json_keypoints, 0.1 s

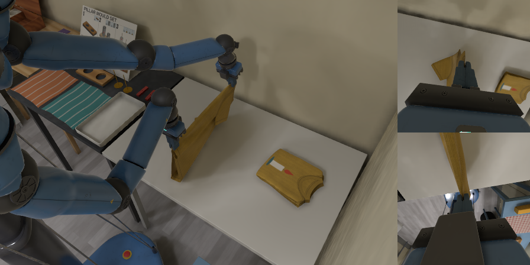R 429 119 234, 3 1 -100, 55 -83 0, 3. L 756 338 236, 22 14 -97, 55 -83 1, 4. Base. Camera 307 -615 1129, 19 63 -75, 93 -35 -6
{"right": {"points": [426.1, 117.6, 354.1, 422.6, 128.9, 234.1, 435.7, 109.4, 234.2]}, "left": {"points": [729.2, 321.4, 351.5, 762.2, 328.0, 235.7, 749.2, 347.7, 235.5]}, "base": [0.0, 0.0, 0.000]}

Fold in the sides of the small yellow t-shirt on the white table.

{"right": {"points": [426.9, 115.7, 357.3, 424.9, 125.7, 237.3, 436.6, 108.8, 237.4]}, "left": {"points": [727.3, 326.1, 355.4, 759.6, 333.8, 239.7, 748.2, 350.3, 239.3]}, "base": [0.2, 0.1, 0.000]}
